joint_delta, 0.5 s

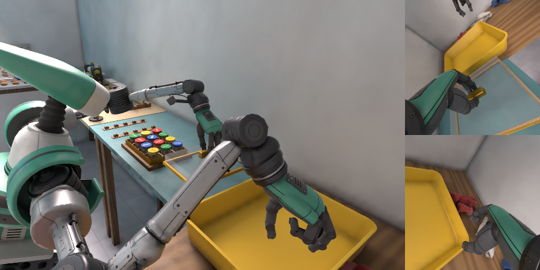R joints 131 97 -70 98 -116 103 -141, 438 -605 189, 0 0 -100, 64 -77 0, 55, tips 15 12 125, 24 82 126, 6 81 125, -10 40 66, -21 39 59. L joints 124 4 -78 65 109 -72 -24, 569 -156 130, 1 1 -100, -8 100 1, 13, tips 15 -33 124, 24 -61 125, 6 -61 125, -10 -41 57, -21 -41 52. Torso joints 78. Base. Camera 81 -819 541, 53 75 -39, 83 -56 4

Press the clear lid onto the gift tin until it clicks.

R501500501500500501500501i500500500m500500500r500500500l500500499 L552666453722434553768487t501485495i499508497m500507497r500498499l500499499 B500500500
